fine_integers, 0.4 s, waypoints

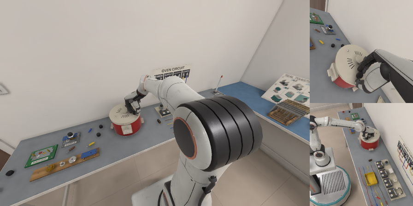R 588 50 175, -1 -1 -100, 88 48 -2, 32, tips 21 40 176, 33 93 178, 9 94 178, -14 57 94, -31 56 84. Camera 21 124 682, 73 -30 -61, -38 -92 0
58753,5021,17533,-15964,-27025,286,3200,2108,4015,17605,3324,9339,17844,920,9353,17753,-1370,5683,9357,-3055,5588,8446

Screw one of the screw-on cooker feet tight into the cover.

58903,5052,17628,-8077,-30223,73,3224,2140,4088,17610,3320,9332,17845,941,9414,17758,-1374,5679,9359,-3036,5589,8458
